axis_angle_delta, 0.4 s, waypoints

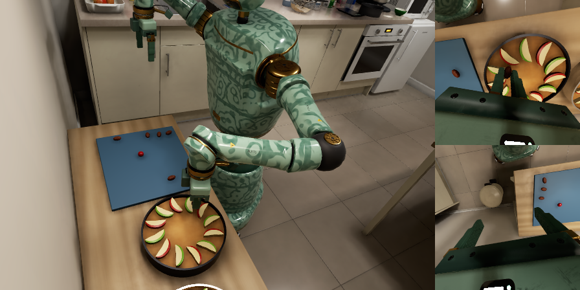R 407 -164 271, 0 0 -100, 0 100 0, 110. L 468 400 88, -1 0 -100, 43 90 -1, 15. Base. Camera 730 792 704, -46 -60 -65, -85 50 14

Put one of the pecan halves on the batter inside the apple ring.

right position: 0.0 0.0 0.0
left position: 2.2 5.4 -1.3; rotation: 0.04 0.01 -1.00 8.6; gripper: 1.3
